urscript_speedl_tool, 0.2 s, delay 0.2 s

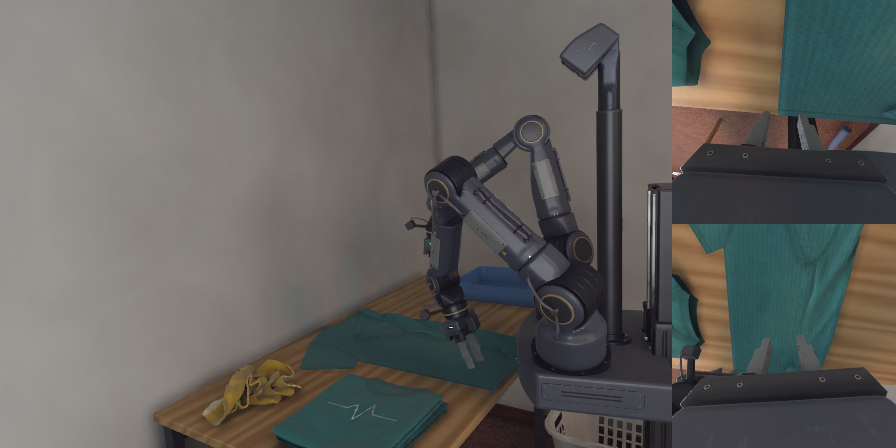R 268 408 1536, -8 100 4, 45 0 89, 36. L 313 573 1285, 28 94 -20, 59 0 81, 40. Base. Camera 1404, -1 15 99, 100 8 0

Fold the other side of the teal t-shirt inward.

speedl(in_tool([0.130, -0.120, 0.082, 0.04, 0.19, -0.12]), a=5) # right
rq_move(177) # right
speedl(in_tool([-0.004, 0.014, 0.017, 0.00, 0.00, 0.00]), a=5) # left
rq_move(184) # left
set_base([0.000, 0.000, 0.00])
